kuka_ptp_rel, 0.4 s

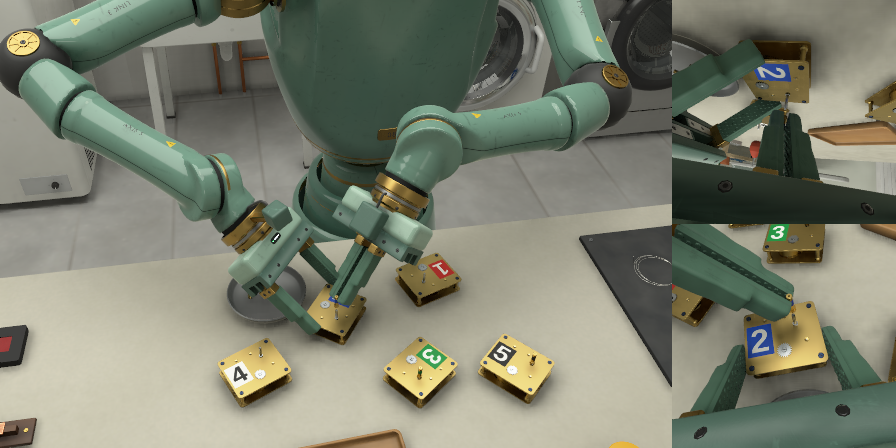R joints 81 72 -90 119 -116 28 -5, 525 -221 824, 51 57 -65, 75 -66 0, 69. L joints 82 -2 -80 82 68 -66 -137, 546 -200 861, 35 -60 -72, 86 51 0, 3. Torso joints 218. Camera 1077 -355 1478, -71 19 -67, 26 97 0

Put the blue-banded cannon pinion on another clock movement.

R: GRIP(59.6)
L: PTP_REL {A1 -0.41, A2 -0.04, A3 -0.23, A4 -0.28, A5 -0.49, A6 0.50, A7 -0.24}
L: GRIP(0.0)
